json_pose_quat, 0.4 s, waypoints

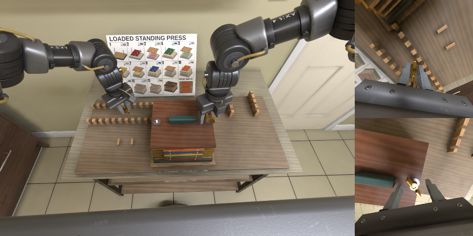R 464 -140 195, 0 0 -100, 36 -93 0, 60. L 583 203 102, 2 -1 -100, -64 77 -2, 19. Base. Camera 121 -4 725, 55 -3 -84, -6 -100 0
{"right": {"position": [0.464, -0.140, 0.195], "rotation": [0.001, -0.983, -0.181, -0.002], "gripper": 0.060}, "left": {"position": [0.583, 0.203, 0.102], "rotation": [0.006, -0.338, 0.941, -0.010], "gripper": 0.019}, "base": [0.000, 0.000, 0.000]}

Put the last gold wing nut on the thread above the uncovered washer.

{"right": {"rotation": [0.001, -0.983, -0.181, -0.003]}, "left": {"position": [0.521, 0.111, 0.199], "rotation": [-0.013, -0.568, 0.823, -0.021], "gripper": 0.009}}
